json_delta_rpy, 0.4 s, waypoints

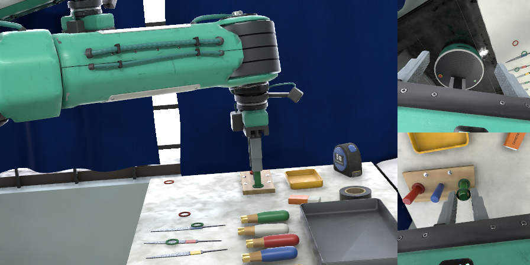R 749 -233 62, 1 1 -100, -77 -64 -1, 23. L 587 50 275, 0 0 -100, 0 -100 0, 110. Camera -387 -956 466, 77 59 -24, 59 -80 -8

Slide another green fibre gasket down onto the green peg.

{"right": {"position": {"x": 0.5, "y": 0.2, "z": -29.1}, "rotation": {"roll": 0.0, "pitch": -0.1, "yaw": 0.0}, "grip": 0.18}, "left": {"position": {"x": -0.2, "y": 0.0, "z": 0.1}, "rotation": {"roll": 0.0, "pitch": -0.1, "yaw": 0.0}}}
